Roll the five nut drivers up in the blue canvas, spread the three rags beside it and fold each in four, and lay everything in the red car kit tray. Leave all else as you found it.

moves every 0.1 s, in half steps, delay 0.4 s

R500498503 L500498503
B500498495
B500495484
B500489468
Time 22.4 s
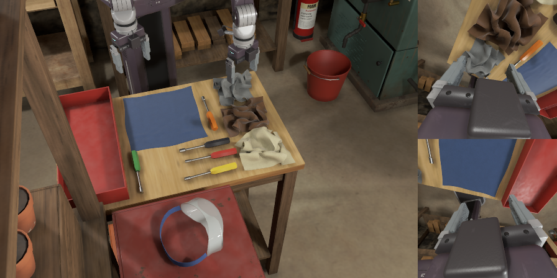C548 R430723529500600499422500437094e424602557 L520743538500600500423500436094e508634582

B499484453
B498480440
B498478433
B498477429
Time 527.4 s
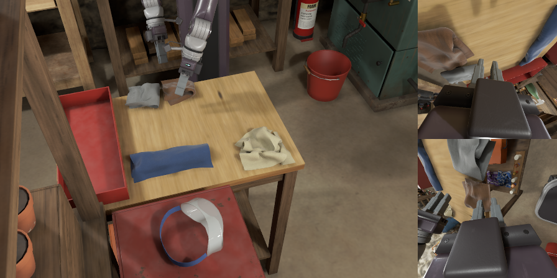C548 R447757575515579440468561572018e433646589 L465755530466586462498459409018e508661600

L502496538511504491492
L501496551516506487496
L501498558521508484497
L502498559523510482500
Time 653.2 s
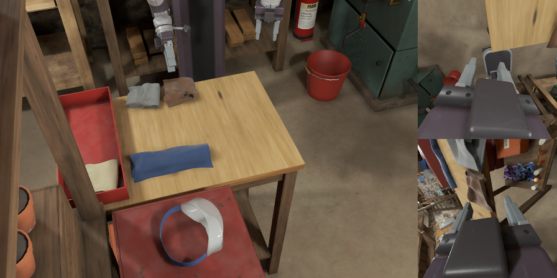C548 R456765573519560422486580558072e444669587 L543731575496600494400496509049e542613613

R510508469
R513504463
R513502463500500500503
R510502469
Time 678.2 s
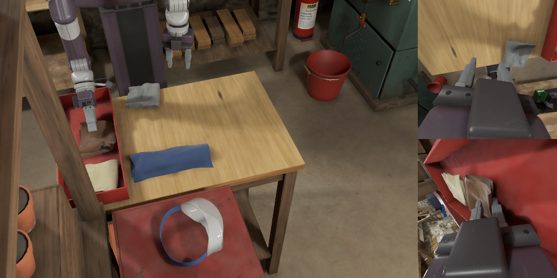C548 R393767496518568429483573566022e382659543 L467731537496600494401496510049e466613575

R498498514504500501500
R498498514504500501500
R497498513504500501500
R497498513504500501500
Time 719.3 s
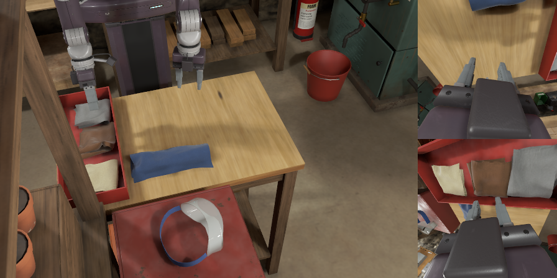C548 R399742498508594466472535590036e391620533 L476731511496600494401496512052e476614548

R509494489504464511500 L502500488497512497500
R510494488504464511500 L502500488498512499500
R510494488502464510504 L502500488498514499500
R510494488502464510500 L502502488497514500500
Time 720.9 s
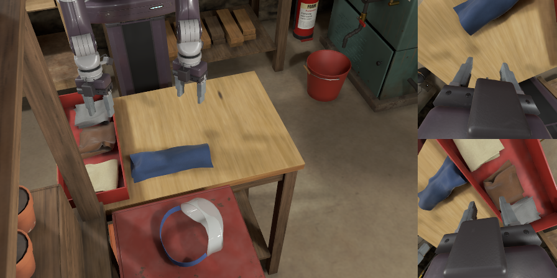C548 R408738486506598479402510517053e396621530 L478734500497599490413502549063e476619544

R519502484499464507505 L501506480496518499500
R520502483499464507500 L500506479497518497500
R521502484500464506500 L498506480497518497504
R520504486499462504500 L498506480497518497500
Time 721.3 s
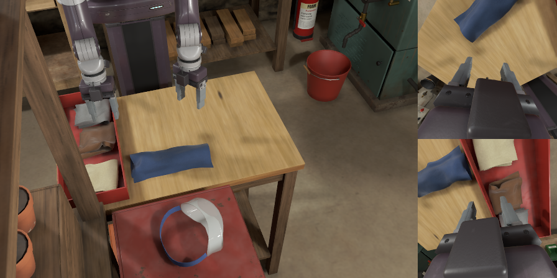C548 R412739482506598481401504489057e398623528 L478735495497599489420505560066e476622542

R519504484498464506504 L498508480498516499500
R521504484498464506500 L498508480498516499500
R524502484498464506503 L498508480497516497503
R523504485499462504500 L498508480497518497500
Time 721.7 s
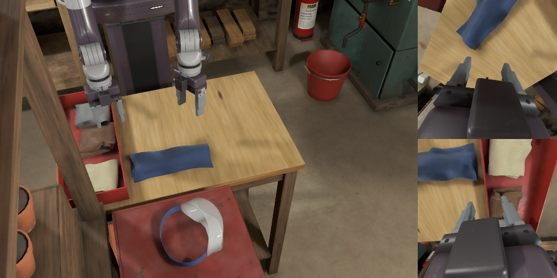C548 R416740478506598483407499463062e400626526 L478737490497599487429507570070e476625540

R520504486499462504500 L497508482497516497500
R522506487496462505500 L497508482496516499500
R522506487496464505504 L497510485496514499503
R523506488497464503500 L497510485497514497500
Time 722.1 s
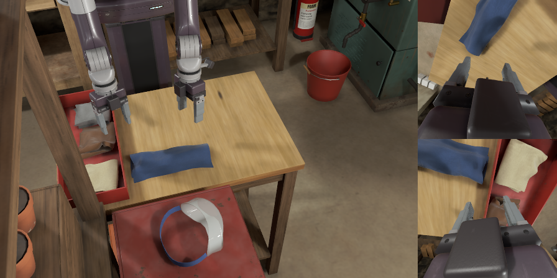C548 R421741475506598483421494439069e403629524 L478739486497599486439509579073e476629538

R523506488497464503500 L494512485498514499500
R523510488497462503500 L494512485498514499500
R525510489497462500504 L494512485497514497503
R525512489497464500500 L493512486497512497500
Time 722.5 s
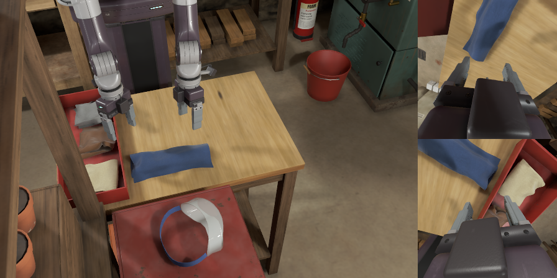C548 R426743471507598484442491419073e405633523 L477741481496599485449511585076e476632536

R525512489497464500500 L493514486497512497500
R525514489497462500500 L494514485496512499500
R526514491496462499504 L493516486496512499500
R525514492496464499500 L495514488497512497500
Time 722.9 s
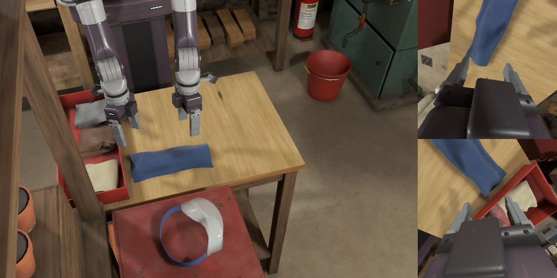C548 R431745468509598485467489406077e407637521 L476744478496599484458513590079e475636534

R523512491496466499500 L495514490498512499504
R521512491496470499500 L496512489498510499500
R518510494496474499504 L495512490498508499505
R514508496496480499500 L495508493498506499500
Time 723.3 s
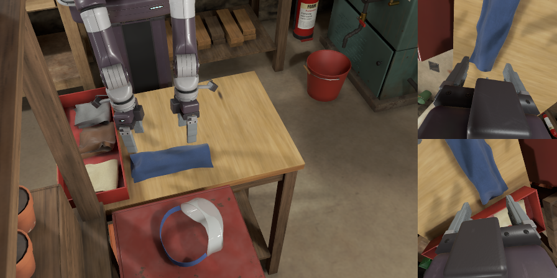C548 R437748466513598486494487401081e409643519 L475748474496598482466516593079e474641532

R510506498497484497500 L495504496498504499500
R506502500 L497500497
hold
R500498503500500500500
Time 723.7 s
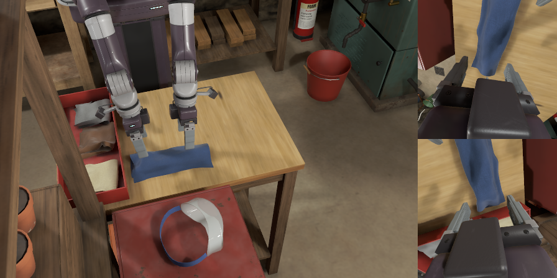C548 R441751463516598487517484403085e411648518 L474751471496598482474516595084e474645531

hold
R499500502500500500503 L500502503500502500503
R501516498502500501500 L502516501502502501500
R503532497506500502506 L500532500504500501503
R504542495507500501500 L500542500506500502500
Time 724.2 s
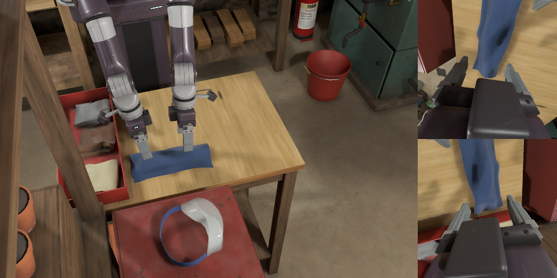C548 R443752463518598487524483404085e411649518 L473752470496598481476517596084e473647531

R501546496507500501500 L500548500506500502500
R500540500 L500542500504500501500
R500532503 L499534502
R500528503500500500500 L499528504502500501500
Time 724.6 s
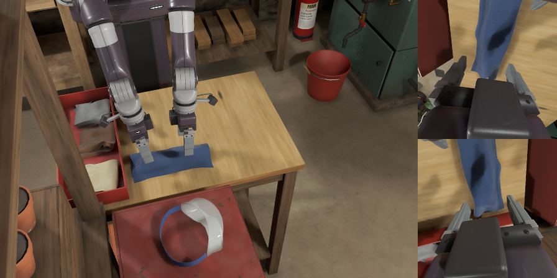C548 R443757462517598490524486404086e412654517 L473757470495599484476515596090e474651530

R499524502 L499526504
R499520502 L500522503
R499512502500500500500 L500514503
R500506503 L500506503
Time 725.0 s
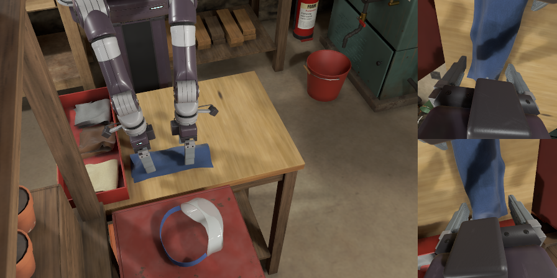C548 R444766462516598492524489404091e412664515 L473766470494599487476511597090e474661529

R500500503
hold
hold
hold
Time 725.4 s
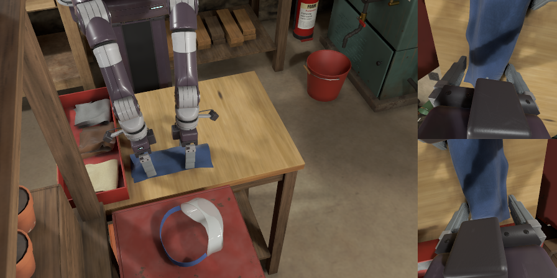C548 R443770461516598493524489404091e412669515 L473770470494599488476511597090e474666529

hold
L499498502
L497498500
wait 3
R499498504500500500497 L499498504500500500497
R498498506 L499498507
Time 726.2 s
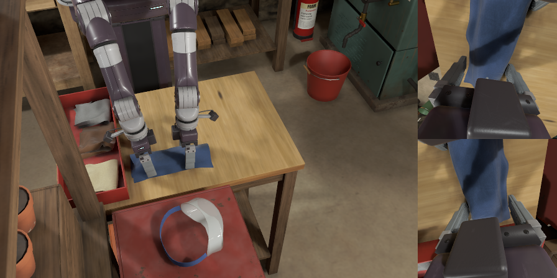C548 R444770461516598493524489404091e412670515 L473771470494599487476511597090e474667529

R498498509500500500497 L498498509500500500497
R498498509
R498498506500500500497 L499498504500500500497
hold
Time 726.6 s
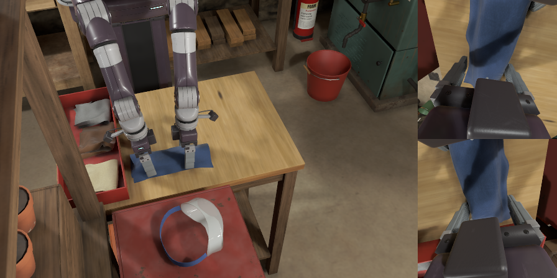C548 R444770462516598493524489404088e412670515 L473771470494599487476511597087e474667529

R499498502500500500497 L500498503500500500497
hold
R499500504500500500497 L500498503500500500497
hold
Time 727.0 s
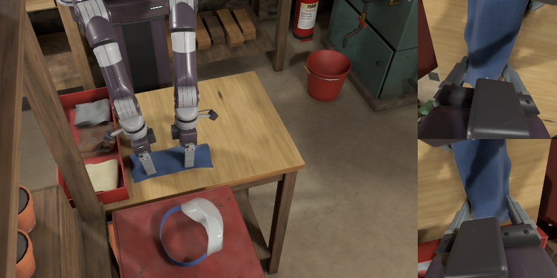C548 R443770463516598493524489404082e412669515 L473771471494599488476511597081e474666529

R500498503500500500497 L499498504500500500497
hold
R499498502500500500497 L499498502500500500497
hold
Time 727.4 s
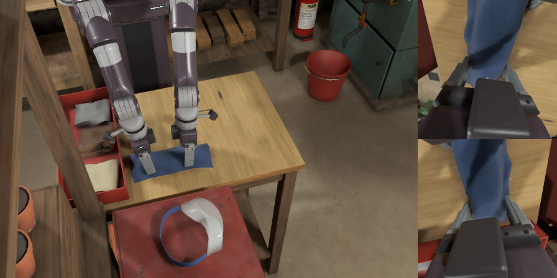C548 R443770463516598493524490404076e412669515 L473771471494599488476511597075e474666529

R499498504500500500497 L500498503500500500497
L500498503
hold
R499498502
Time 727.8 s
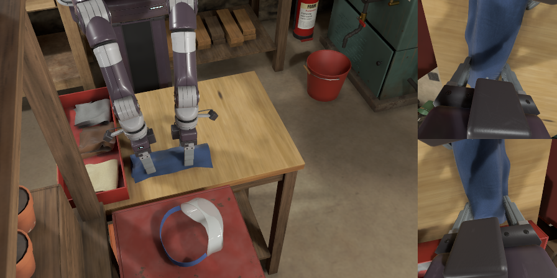C548 R443770463516599493524490404070e412669515 L473771471494599488476510597070e474666529

R499498502500500500497 L500498503500500500497
hold
R500498503500500500497 L499500502500500500497
hold
hold
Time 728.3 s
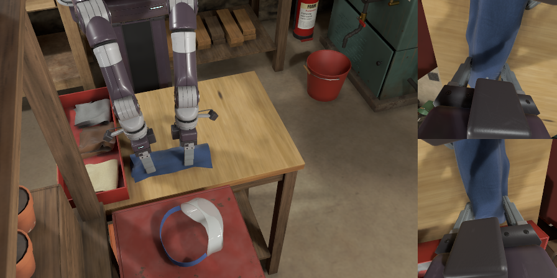C548 R443770463516599493524490404067e412669515 L473771471494599488476510597067e474666529

R499498502500500500497
hold
R499498504500500500497
hold
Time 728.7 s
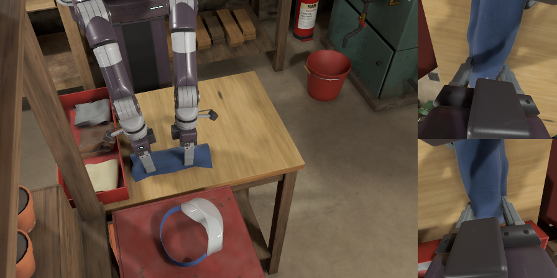C548 R443770463516599493524490404061e412669515 L473771471494599488477510597065e474666529

R500498503500500500497 L499500504500498500497
hold
R497498503500500500497 L499500504500500500497
hold
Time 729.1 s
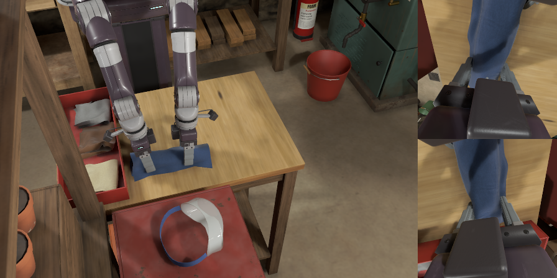C548 R443770463516599493524490404057e412669515 L473771471494599488477511597063e474666529

R499500502500500500497
hold
hold
R499502504502500501497
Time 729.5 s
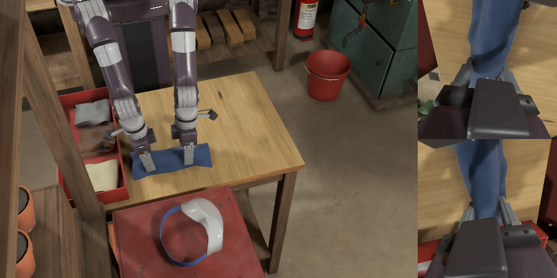C548 R443770463516598493524489404053e412668515 L473771471494599487476511597061e474666529

hold
R499502504501500498500
hold
hold
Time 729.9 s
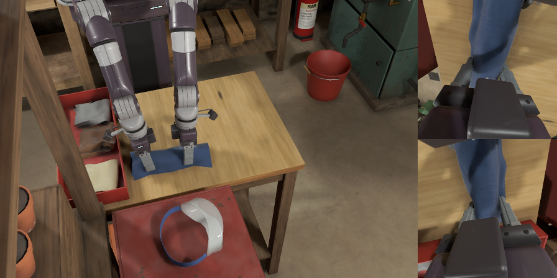C548 R443770463516598493524489404051e412668515 L473771471494599487476511596061e474666529

hold
hold
hold
R499502504502500501497
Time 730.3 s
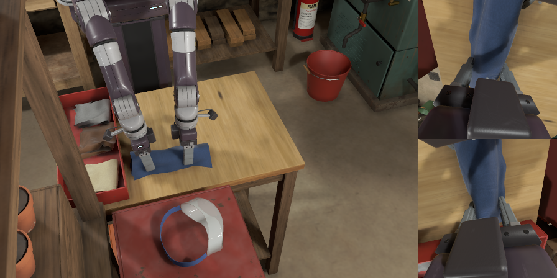C548 R443770463516598493524489404051e412668515 L473771471494599487476511597061e474666529

hold
hold
hold
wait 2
R499502502
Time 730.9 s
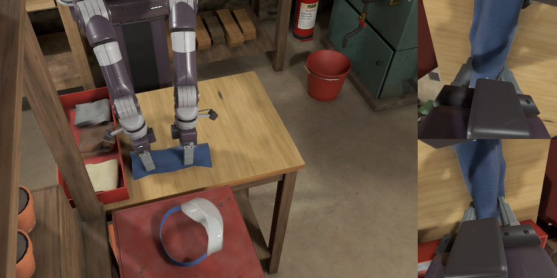C548 R443770463516598492524489404050e412668515 L473771471494599487476511597061e474666529

R499502502503500500508 L500500503
R500502500
R500502500503500500520 L500500503503500500513
R500498500 L499498502
R500494500 L500498500
R500496500 L500498500502500501500
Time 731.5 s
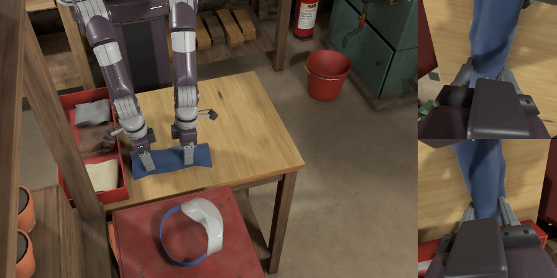C548 R443770463516599493524490403058e412668515 L473771471494599487476511597060e474666529

R500498500502500501504
R499502502504500501500 L500500503504500501500
R499502502504500501500 L500500503504500501503
R500502500504500501500 L499500502504500501500
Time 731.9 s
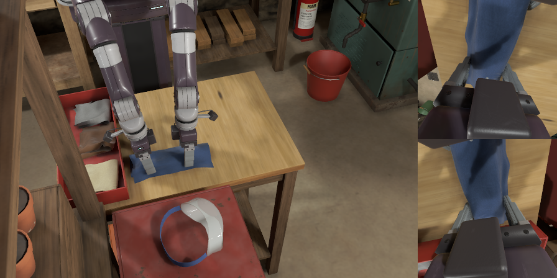C548 R443770462516599494524491403072e412670515 L473771471494599489476509597074e474667529

hold
L500498500500500500497
R499498504500500500503 L500498503500500500500
hold
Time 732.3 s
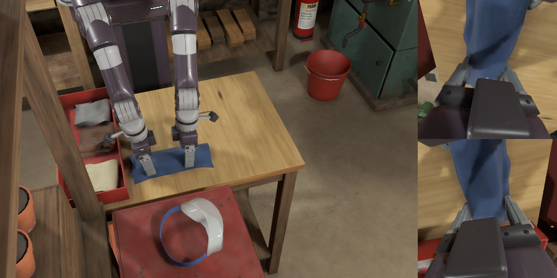C548 R443771462515599497524493403076e412672515 L473771471493599492476506597077e474669528

R500498503500500500497
hold
hold
L500498503500500500503
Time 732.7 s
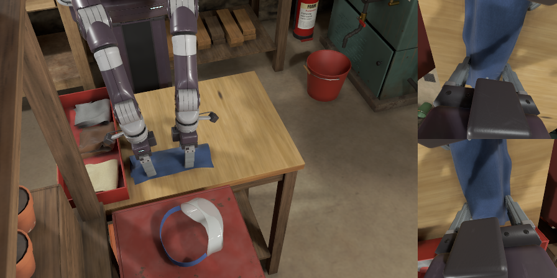C548 R443771462515599498524494403079e412673515 L473771470493599493476505597074e474670528

R497498503500500500496 L500498503500500500496
L500498503500500500496
R499498504500500500497 L499498502500500500497
R500498503 L499498502500500500496
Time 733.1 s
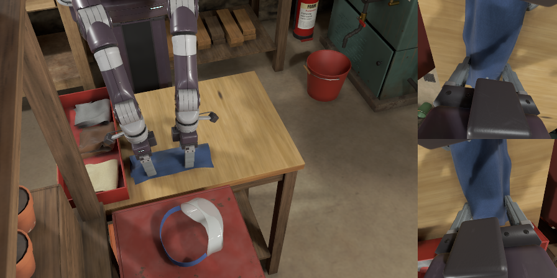C548 R444771462515599498524495403076e412673515 L473771470493599493476505597074e474670528

hold
hold
hold
R499498504500500500496 L500498503500500500496
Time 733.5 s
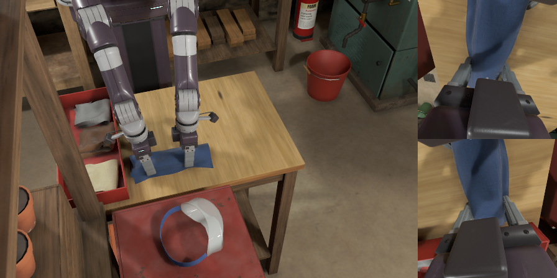C548 R443771462515599498524495403069e412673515 L473771470493599493476505597068e474670529

hold
R499498504500500500497 L499498504500500500496
hold
hold
hold
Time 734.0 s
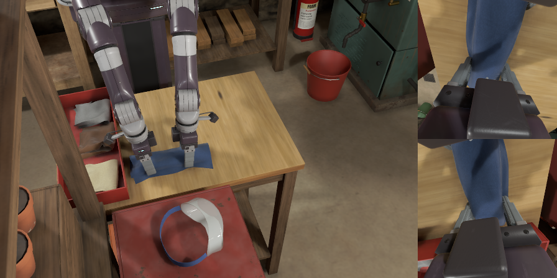C548 R443771462515599498524495403065e412673515 L473771470493599493476505597066e474670529

R500500503500500500496 L500502503500500500496
R499500504
R499498502500500500496 L500500503500500500496
hold
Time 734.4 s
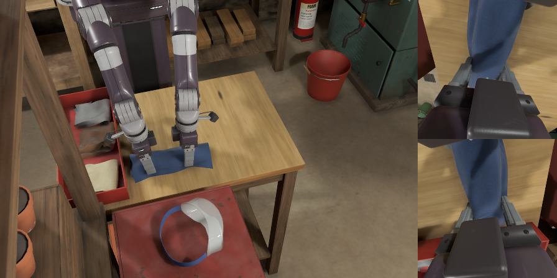C548 R443771462515599498524494403063e412673515 L473771470493599493476505597065e474670528

R499498502500500500496 L499498504500500500496
hold
R500498503500500500497 L499502504500500500497
R500496503
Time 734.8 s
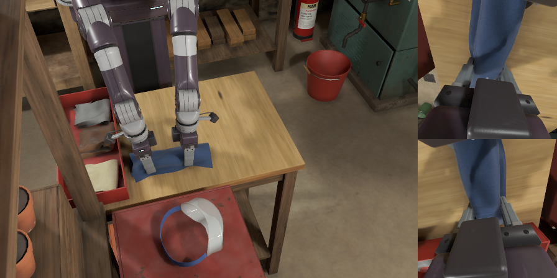C548 R443771462514599498524495403055e412673515 L473772470493599493476505597058e474671528

hold
hold
hold
hold
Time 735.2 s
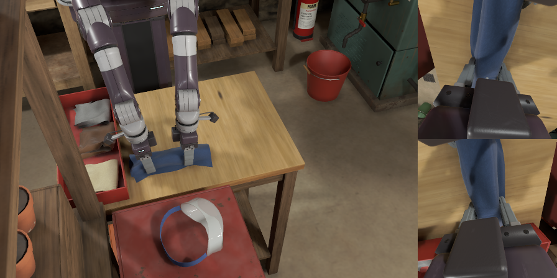C548 R443771462514599499525495403051e412674515 L473772470493599493476505597052e474671529

L500498503
R499498502500500500496 L500498503500500500496
R497498503
R497498503498502499500 L500498506500500500496
hold
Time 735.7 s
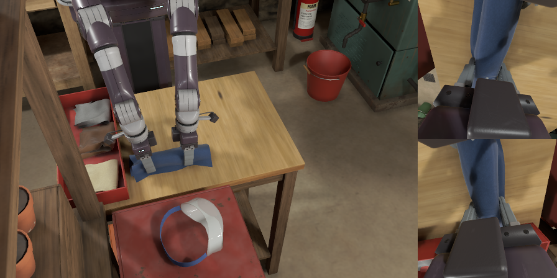C548 R443771462514599499525495403050e412673515 L473772470493599493476505597052e474670529

R499498502500500500496 L500500506500502500496
hold
R499498502
L500502506503500500500
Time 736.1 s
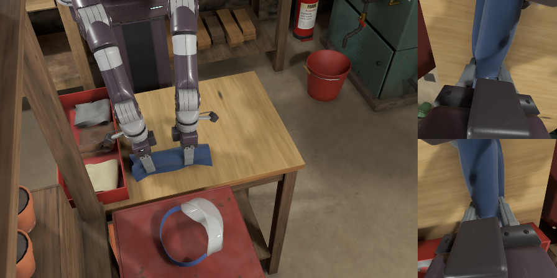C548 R443771463515599498524494403049e412673515 L473771470493599492475506597049e474670528

L500502506503500500496
hold
hold
hold
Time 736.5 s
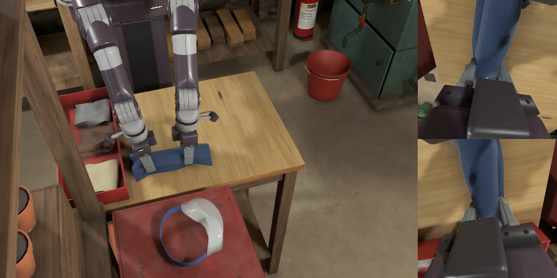C548 R443771462515599498524494403048e412673515 L473771470493599492476506597048e474670528

R499494504 L500496506500502500500
R499488504 L502490507
R499480504498500499496 L501482508498502499496
R499476507497502500496 L499476507
R499472507497502500496 L499472504497500500500
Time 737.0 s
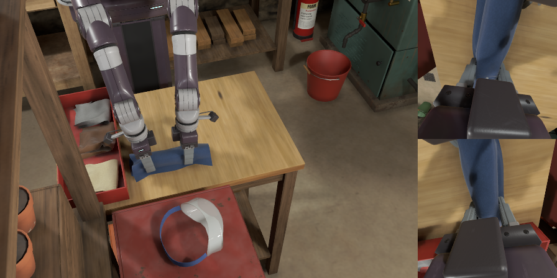C548 R443771462515599498524494403048e412673515 L473771470493599492475506597047e474670528

R500470506498500499496 L500470506497500500496
R499472507498500499496 L500472506
R498476506497500500496 L500476506498500499496
R499480504499500502496 L499480504
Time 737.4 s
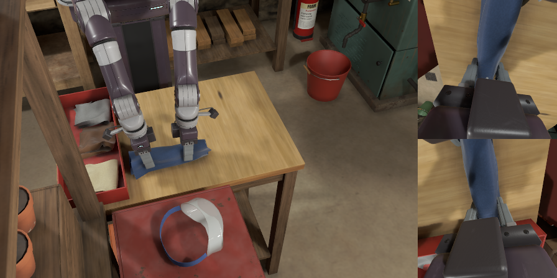C548 R443767463515599496524493403040e412668515 L473768471493599492476506597043e474665528

R500486503500500500496 L500484503498500499496
R500492503 L500494503500500500500
hold
hold
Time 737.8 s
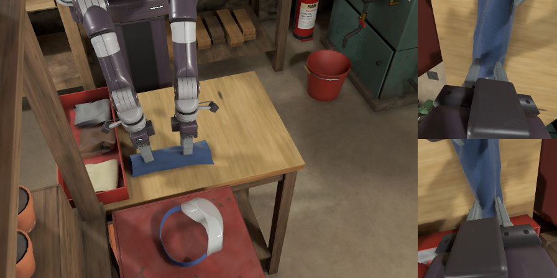C548 R443762464515599495524491403032e412661516 L473762472494599490476509597034e474658529

R500498503500500500530 L500498503500500500529
hold
R505496504501500498538 L502496504500500500540
R507496504 L505496504501500498526
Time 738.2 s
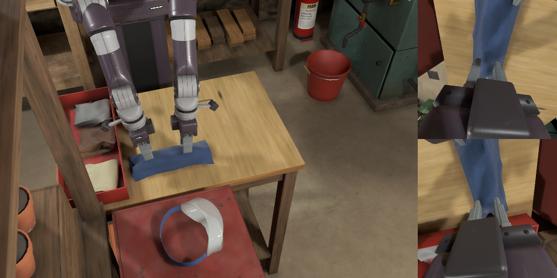C548 R443761464516599495523491403030e412659516 L473761472494599490476509597030e474657529

R510496503501500498508 L505498504501500498512
R512498502500498497500 L506498505
R513498503500498497500 L507496504
R512496505501500498500 L507496504
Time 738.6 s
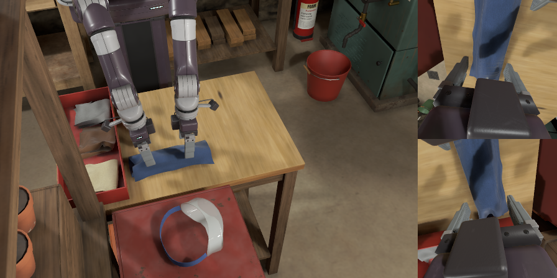C548 R444760464516599495523492403085e412659516 L474761472494599490476508597085e474657529

R512496505501500498500 L508498506501500498500
R512498505501500498500 L508498506
R513498506501500498500 L506498505
R513502506 L506502505502500501500
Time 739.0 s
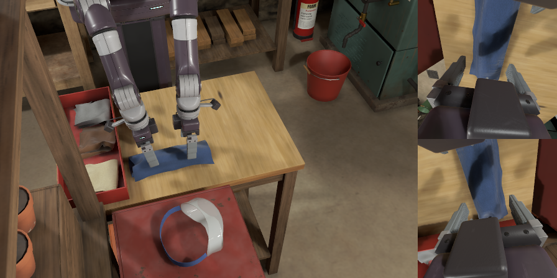C548 R447760464518598496524492403094e413660516 L475761473494599490476508597094e475656529

R513506506 L508506506
R512512505503500500500 L509512505
R509514505 L507514504501500498500
R505518504 L502518504
